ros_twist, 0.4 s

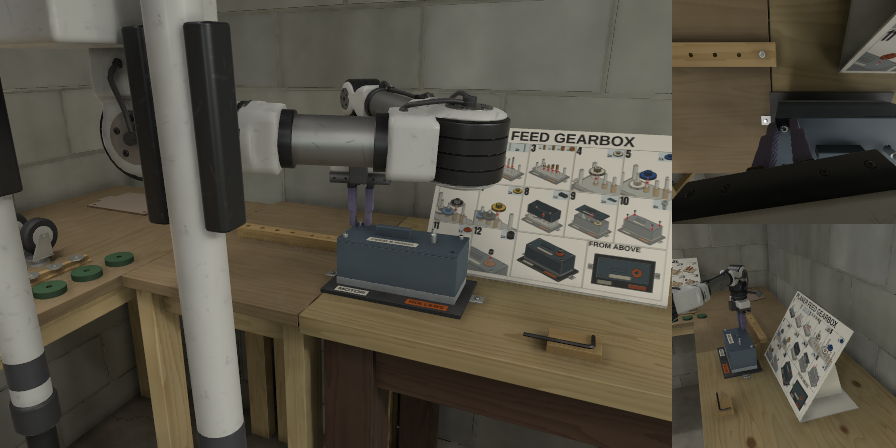R 625 -105 109, 0 1 -100, 23 -97 -1, 17. Base. Camera -237 -459 399, 86 41 -31, 42 -91 -1

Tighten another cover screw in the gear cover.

twist: {linear: {x: 0.000, y: 0.001, z: 0.001}, angular: {x: 0.00, y: 0.00, z: 0.63}}
gripper: {position: 0.000}
cmd_vel: {linear: {x: 0.000, y: 0.000}, angular: {z: 0.000}}
